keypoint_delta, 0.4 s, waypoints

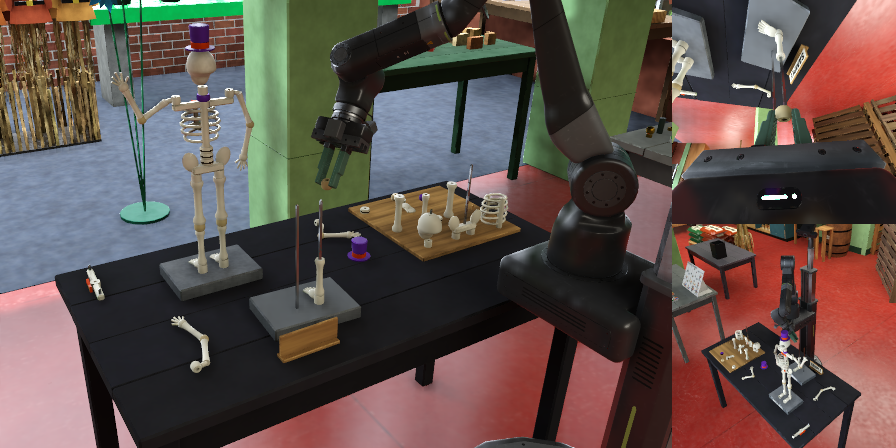R -3 512 1245, -29 82 -49, 84 -2 -54, 21. Base. Camera 814, 1 44 90, 100 -3 0

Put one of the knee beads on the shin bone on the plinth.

R488504479513495484478496507 B500500500
